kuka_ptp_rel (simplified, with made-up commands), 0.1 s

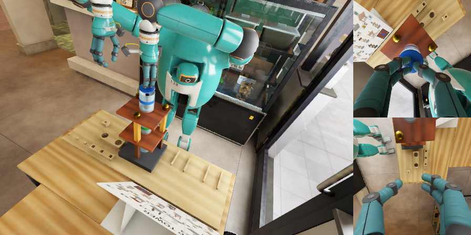R joints 116 86 -72 112 117 -102 66, 389 -269 457, 3 1 -100, 98 -19 2, 39, tips 0 -29 146, 12 28 147, -12 28 147. L joints 123 23 -72 73 -70 99 -68, 425 -96 428, 0 0 -100, -84 -55 0, 2, tips 0 10 146, 12 -10 147, -12 -8 146. Torso joints 468. Base. Camera 923 95 751, -74 -9 -67, -25 96 15

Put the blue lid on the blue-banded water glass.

L: PTP_REL {A1 -0.51, A2 0.92, A3 0.06, A4 1.97, A5 -0.61, A6 -1.21, A7 0.82}
L: GRIP(0.0)
